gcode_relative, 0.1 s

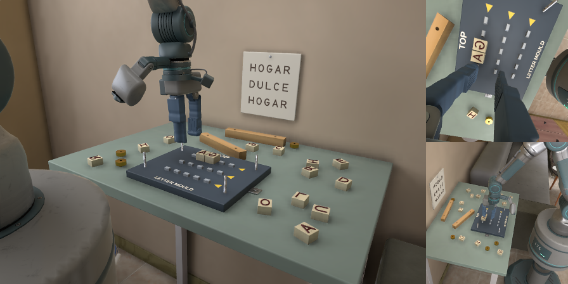R 341 -307 86, -6 -5 -100, -67 75 0, 37. Base. Camera -348 -220 311, 92 -22 -32, -22 -97 2

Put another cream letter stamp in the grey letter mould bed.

G91 G1 X6.9 Y25.3 Z0.1 A0.3 B-0.6 C-2.2 S37.4
